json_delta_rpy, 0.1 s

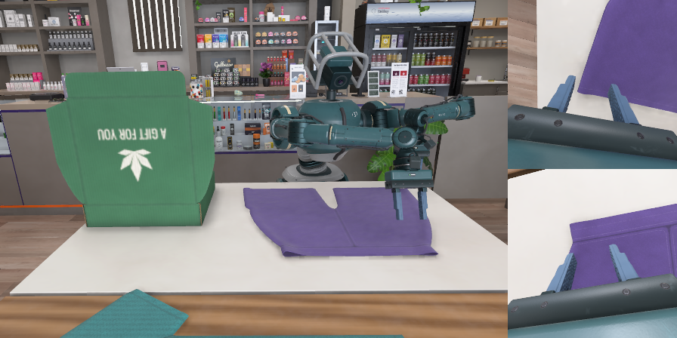R 647 -66 79, 41 -10 -91, -23 -97 1, 53. L 349 163 77, -1 1 -100, -24 -97 0, 53. Base. Camera 1324 -671 472, -92 24 -30, 25 97 -2

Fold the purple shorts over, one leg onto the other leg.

{"right": {"position": {"x": 8.2, "y": 1.9, "z": -7.7}, "rotation": {"roll": -0.2, "pitch": -1.1, "yaw": -0.5}, "grip": 0.44}, "left": {"position": {"x": -3.2, "y": -2.1, "z": -7.4}, "rotation": {"roll": -0.1, "pitch": 0.1, "yaw": -0.5}, "grip": 0.43}}
